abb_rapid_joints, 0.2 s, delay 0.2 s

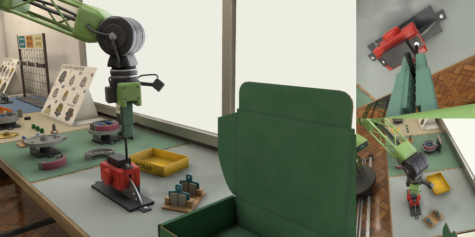R joints 5 46 65 0 69 144, 1034 -89 160, 1 0 -100, 51 -86 0, 4. Torso joints 538. Base. Camera 1285 -922 395, -15 97 -21, 99 15 -2
MoveAbsJ [5.3,46.2,64.7,0.0,68.6,143.9], vmax, fine, tool0;
g_MoveTo 4.3;
Set_torso [538.4];
Set_base [0.0,0.0,0.0];

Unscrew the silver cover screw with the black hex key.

MoveAbsJ [5.2,46.8,64.4,0.1,69.0,142.9], vmax, fine, tool0;
g_MoveTo 0.0;
Set_base [0.0,-0.1,0.0];
